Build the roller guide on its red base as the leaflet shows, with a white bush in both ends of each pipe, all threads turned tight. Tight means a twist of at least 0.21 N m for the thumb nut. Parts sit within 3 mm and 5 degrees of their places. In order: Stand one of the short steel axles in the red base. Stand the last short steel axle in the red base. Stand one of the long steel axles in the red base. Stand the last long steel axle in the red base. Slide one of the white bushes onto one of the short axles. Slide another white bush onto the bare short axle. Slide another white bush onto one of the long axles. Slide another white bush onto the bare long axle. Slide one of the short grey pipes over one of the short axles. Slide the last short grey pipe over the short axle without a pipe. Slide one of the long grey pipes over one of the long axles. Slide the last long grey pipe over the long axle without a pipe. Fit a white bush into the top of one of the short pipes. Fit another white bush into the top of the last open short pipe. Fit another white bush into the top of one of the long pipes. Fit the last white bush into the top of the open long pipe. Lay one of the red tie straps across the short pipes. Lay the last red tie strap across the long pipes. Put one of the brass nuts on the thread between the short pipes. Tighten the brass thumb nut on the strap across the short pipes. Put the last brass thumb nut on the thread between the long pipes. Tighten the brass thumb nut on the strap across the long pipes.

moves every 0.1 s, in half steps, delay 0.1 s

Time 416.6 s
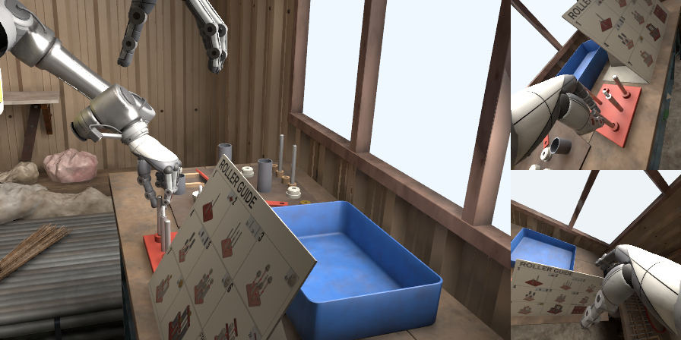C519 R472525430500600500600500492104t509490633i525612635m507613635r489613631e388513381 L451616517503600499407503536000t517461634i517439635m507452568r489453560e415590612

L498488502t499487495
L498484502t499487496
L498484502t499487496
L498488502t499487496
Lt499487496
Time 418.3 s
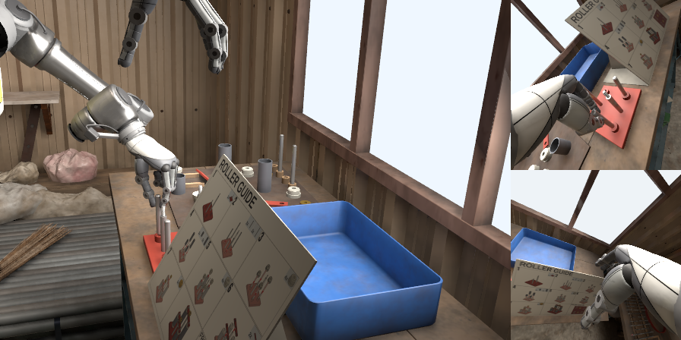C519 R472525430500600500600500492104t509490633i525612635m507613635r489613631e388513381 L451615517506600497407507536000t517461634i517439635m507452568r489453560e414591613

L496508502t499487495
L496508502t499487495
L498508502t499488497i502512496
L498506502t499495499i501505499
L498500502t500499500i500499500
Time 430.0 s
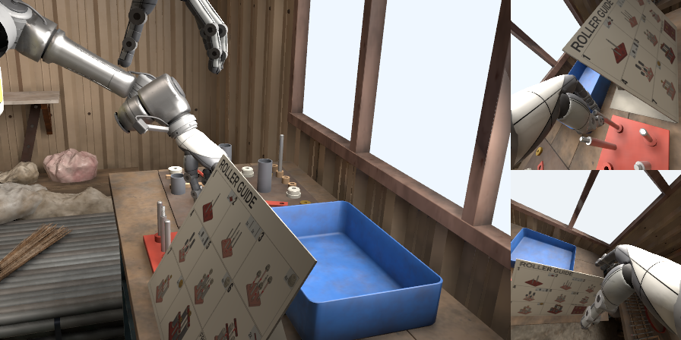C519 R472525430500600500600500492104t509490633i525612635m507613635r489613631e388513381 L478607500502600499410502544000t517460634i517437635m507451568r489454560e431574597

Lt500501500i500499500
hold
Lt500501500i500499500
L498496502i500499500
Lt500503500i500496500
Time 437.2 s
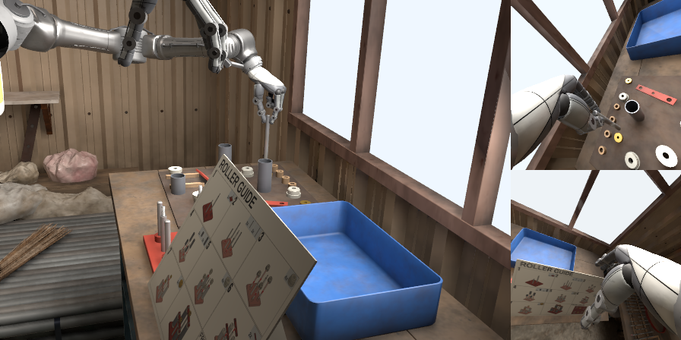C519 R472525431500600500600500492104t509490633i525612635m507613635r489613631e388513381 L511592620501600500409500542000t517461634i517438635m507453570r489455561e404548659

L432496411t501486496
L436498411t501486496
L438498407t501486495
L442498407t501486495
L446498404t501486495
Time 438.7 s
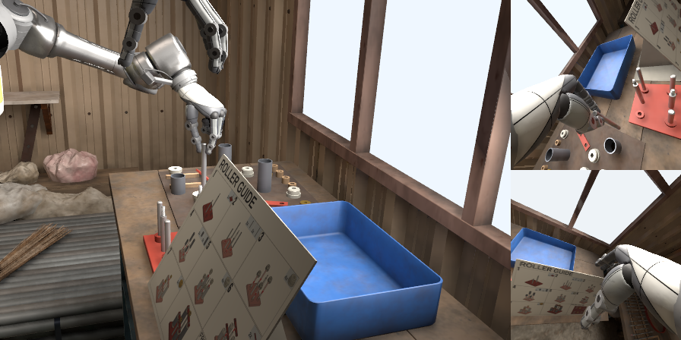C519 R472525430500600500600500492104t509490633i525612635m507613635r489613631e388513381 L473592540500600500409500542000t517461634i517438635m507452568r489454560e422565633

L488530431t500486495
L492538454t500486495
L496536478t500486495
L498528494t500486495
L496516502t500486496
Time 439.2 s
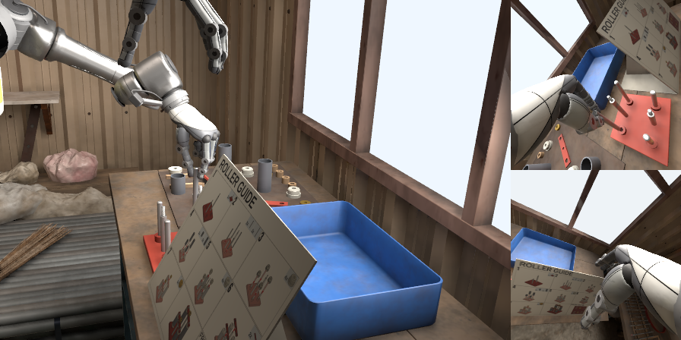C519 R472525430500600500600500492104t509490633i525612635m507613635r489613631e388513381 L471600523500600500409500542000t517461634i517438635m507452568r489454560e426572618

Lt500486496
L498498502t500486495
Lt500486495
Lt500486495
Lt500486495
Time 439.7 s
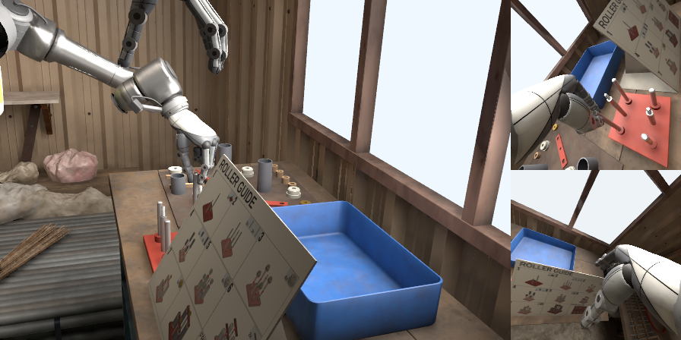C519 R472525430500600500600500492104t509490633i525612635m507613635r489613631e388513381 L471603523500600500409500542000t517461634i517438635m507452568r489454560e425574618

L498496504t500486495
Lt500486495
L498498504t500486495
Lt500486495
Lt500486496
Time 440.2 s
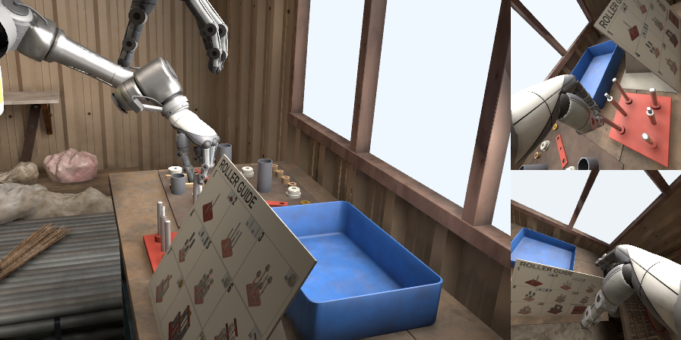C519 R472525430500600500600500492104t509490633i525612635m507613635r489613631e388513381 L471603524500600500409500542000t517461634i517438635m507452568r489454560e425574618

Lt500486496
L496500502500500498500t499486495
L494504502498500496500t499486495
L494506502t499486495
L496508504t499486495
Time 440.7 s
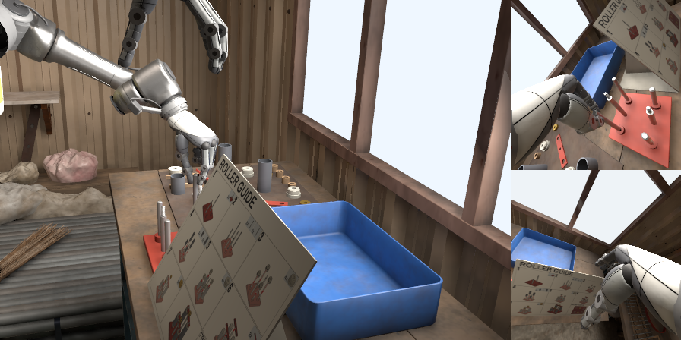C519 R472525430500600500600500492104t509490633i525612635m507613635r489613631e388513381 L470604524501600499409502542000t517461634i517438635m507452568r489454560e424574619

L496508502t499486495
L498508502t499486495
L498508502t499486495
L498508502t499486495
L496506502t499486495
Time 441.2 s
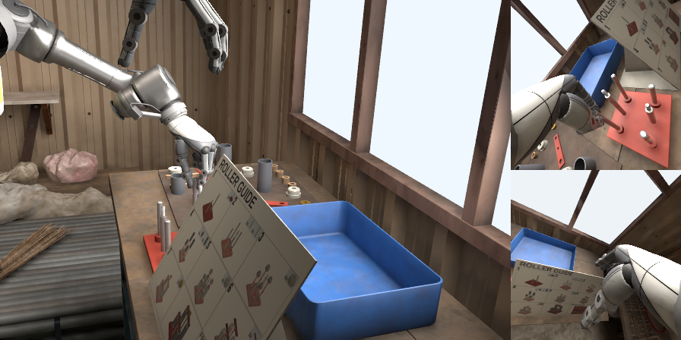C519 R472525430500600500600500492104t509490633i525612635m507613635r489613631e388513381 L470606524501600499409502542000t517461634i517438635m507452568r489454560e423576619

L496506502t499486495
L498506502t499493498i501507498
L498502502t500500501i500501500
Lt500501500i500499500
hold
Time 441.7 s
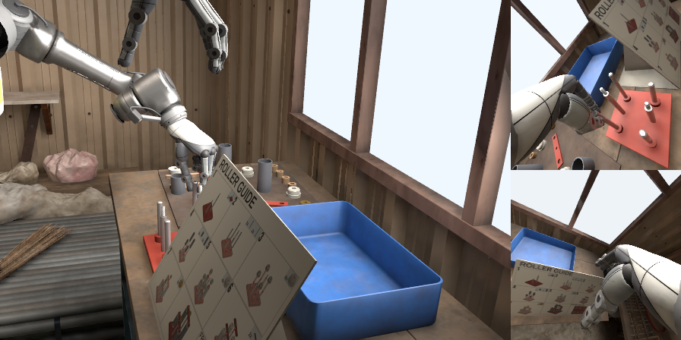C519 R472525430500600500600500492104t509490633i525612635m507613635r489613631e388513381 L470608524502600499409502542002t516462635i517437636m507452568r489454560e422577619

L498498502t500500499i500499499
Lt500501500i500499500
Lt499505500i499495500m500500501r500500501
L498494502t499507500i499493500m500500502r500502505
L498486502t499505500m500501507r500503507
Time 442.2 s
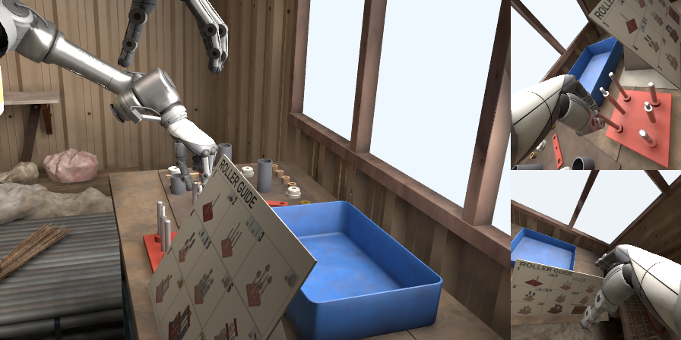C519 R472525430500600500600500492104t509490633i525612635m507613635r489613631e388513381 L470608524501600499409502542007t516466634i517434636m507452568r489454561e422577619

L498476502i500497500m500501505r500503507
L498464502m500501508r500501506e512478501
L498460502r500500504e514474501
L498466500m500500505e512480499
L496478500
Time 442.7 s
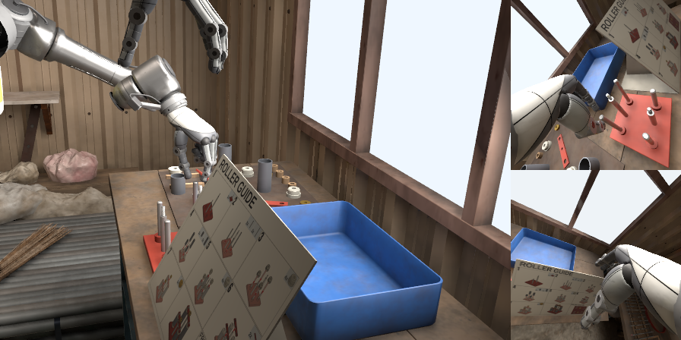C519 R472525430500600500600500492104t509490633i525612635m507613635r489613631e388513381 L470600524502600499409502542012t515469634i517429636m507453578r489457570e424573619

Lr500500501
L498496502
hold
L498498502500500498500
hold
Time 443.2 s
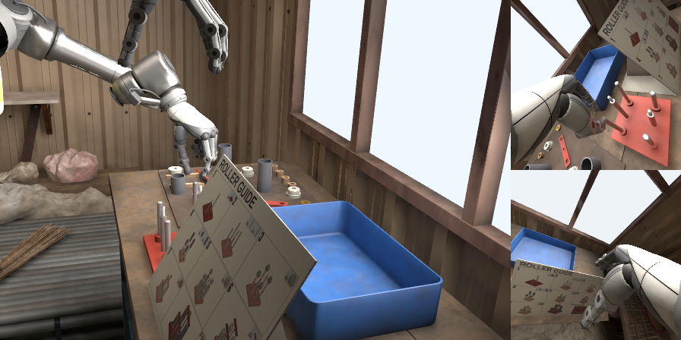C519 R472525430500600500600500492104t509490633i525612635m507613635r489613631e388513381 L470598524502600499409502542012t515469634i517429636m507453579r489457571e425572619

hold
hold
hold
hold
hold
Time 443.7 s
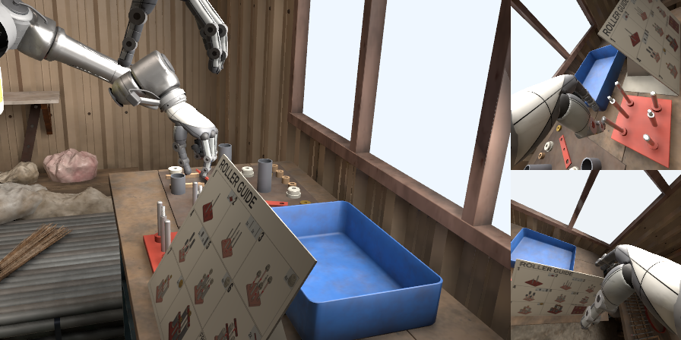C519 R472525430500600500600500492104t509490633i525612635m507613635r489613631e388513381 L470598524502600499409503542012t515469634i517429636m507453579r489457571e425572619

Lt500502501i500497501m499500503
Lt498512502i500485502m499500515
Lt496526501i504471502m498483539
Lt495534498i504469499m498450550
Lt496529497i508475497m499438538
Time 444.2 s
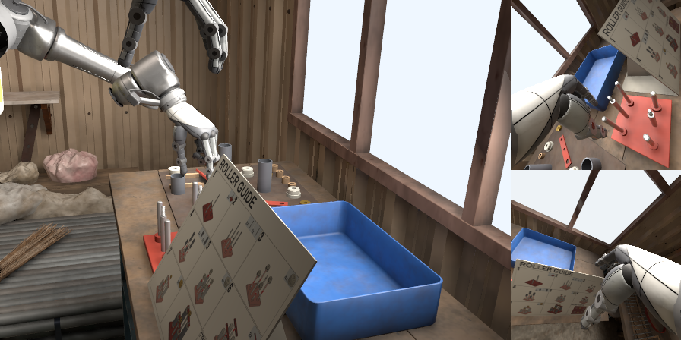C519 R472525430500600500600500492104t509490633i525612635m507613635r489613631e388513381 L470598524502600499409503542044t512487636i518407638m505447609r489457571e425572619

Li506486497m502456515
Lm502477501
hold
Lt500498501m501501500
L499492508t501494500i500504500m500508500
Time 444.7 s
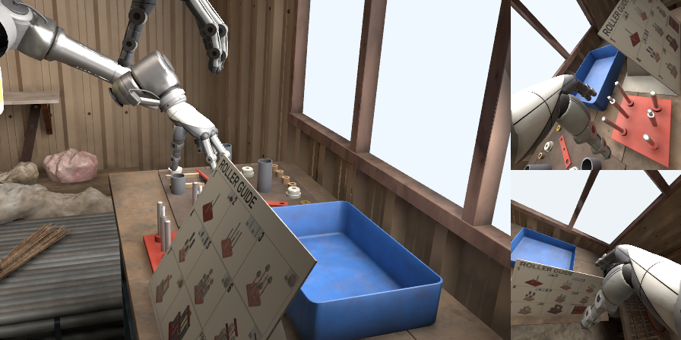C519 R472525430500600500600500492104t509490633i525612635m507613635r489613631e388513381 L470598524502600499409503542104t509510633i525388635m506388635r489457571e425572619

L501486516500502500500t501491500i500507500m500511500
L507490536500506500500t502490500i500510500m500511500
L513500559500510500500i500510500m500510500
L517514577500512502500i500510500m500511500
L519526587500514502500t500498498i500510500m500511500
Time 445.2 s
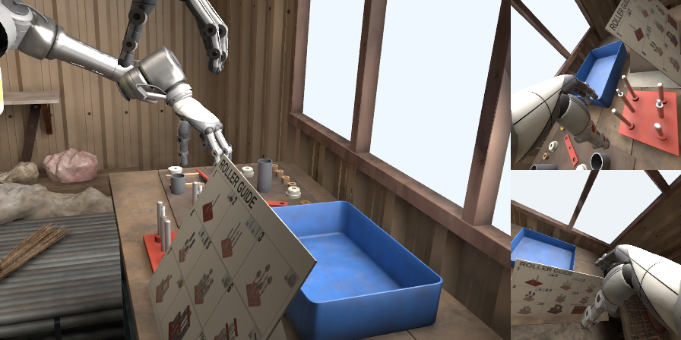C519 R472525430500600500600500492104t509490633i525612635m507613635r489613631e388513381 L473598533502600499412502547079t511497635i525401635m507405635r489457571e423570626

L522534591500516500500t501495500i500510500m500511500
L522538591500516500500t501492500i500511500m500505500
L522540591500514500500t502490500i500511500m500505500
L522542589500512500500t502489500i500505500m500504500e462478553
L521546585500512502500t502489500i500504500m500503500e468478545
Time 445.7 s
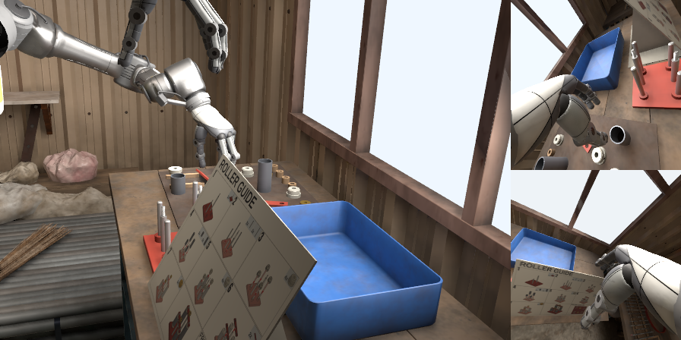C519 R472525430500600500600500492104t509490633i525612635m507613635r489613631e388513381 L479608557501600499419501559055t512488634i525417635m507417635r489457571e411566645

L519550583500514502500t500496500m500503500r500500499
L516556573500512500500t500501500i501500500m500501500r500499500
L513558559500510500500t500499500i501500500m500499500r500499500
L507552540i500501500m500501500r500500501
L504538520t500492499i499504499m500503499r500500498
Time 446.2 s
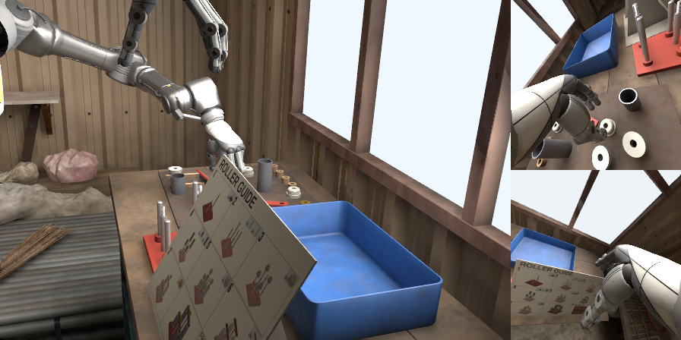C519 R472525430500600500600500492104t509490633i525612635m507613635r489613631e388513381 L484623576500600500426500567047t513482634i526419635m507419635r489456571e403563654

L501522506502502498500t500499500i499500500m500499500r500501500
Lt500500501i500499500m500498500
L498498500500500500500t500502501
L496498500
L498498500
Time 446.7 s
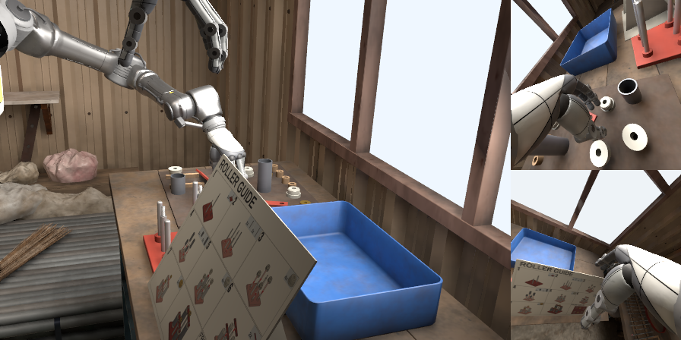C519 R472525430500600500600500492104t509490633i525612635m507613635r489613631e388513381 L484627577500600500427500568044t514480634i525419635m507419635r489457571e402565654

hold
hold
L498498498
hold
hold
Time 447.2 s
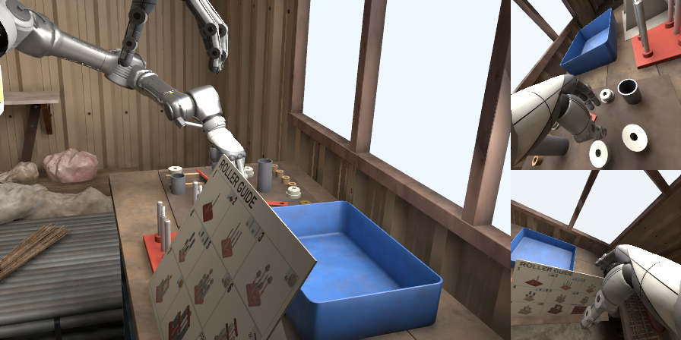C519 R472525430500600500600500492104t509490633i525612635m507613635r489613631e388513381 L484627577500600500427500568044t514480634i525419635m507419635r489457571e402565654

L500484496500498500500
L503470488500494500500
L511468467500486500500
L520476446500478500500
L525494436500474498500
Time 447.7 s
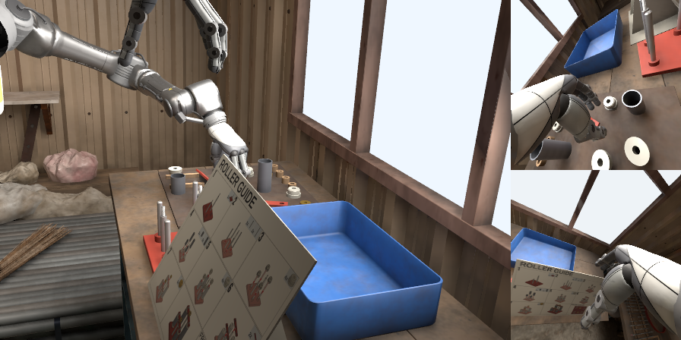C519 R472525431500600500600500492104t509490633i525612635m507613635r489613631e388513381 L486622572500600500422500562044t514480634i525419635m507419635r489457571e404565652

L523512440500474498500
L515526459500482500500
L504530482500490500500
L500520496
hold
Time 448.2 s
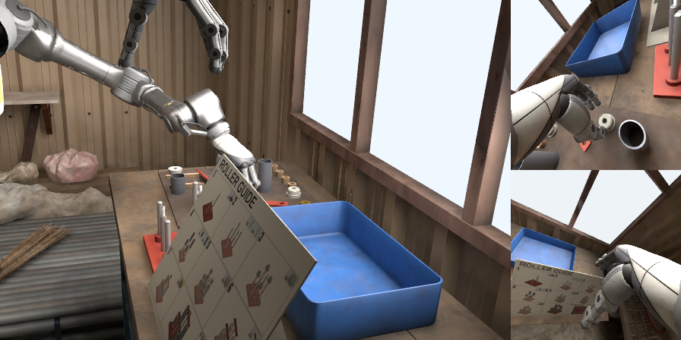C519 R472525430500600500600500492104t509490633i525612635m507613635r489613631e388513381 L491627561499600500412499548044t514480634i525419635m507419635r489457571e410575640

hold
L496498500
L498500500
L498510502
L496524502t501497500i500501500m500501500
